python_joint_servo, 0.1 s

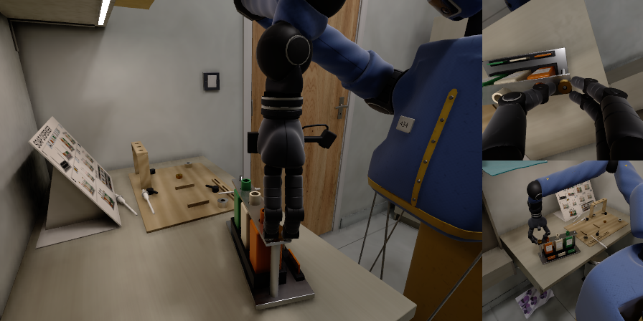R joints 119 0 -102 100 -73 26 110, 627 228 167, 0 1 -100, 16 99 1, 25, tips 0 -24 177, 15 24 178, -15 24 178. Torso joints 560. Base. Camera 752 592 401, -17 -93 -31, -98 18 0
arm.servo_j([2.078, 0.000, -1.781, 1.737, -1.269, 0.457, 1.912])
arm.gripper.move(0.025)
arm.move_thumb(0.000, -0.024, 0.177)
arm.move_index(0.015, 0.024, 0.178)
arm.move_middle(-0.015, 0.024, 0.178)
torso.move(0.560)
base.move(0.000, 0.000, 0.000)

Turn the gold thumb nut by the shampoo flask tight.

arm.servo_j([2.112, -0.007, -1.819, 1.740, -1.221, 0.483, 1.497])
arm.gripper.move(0.027)
arm.move_thumb(0.000, -0.026, 0.177)
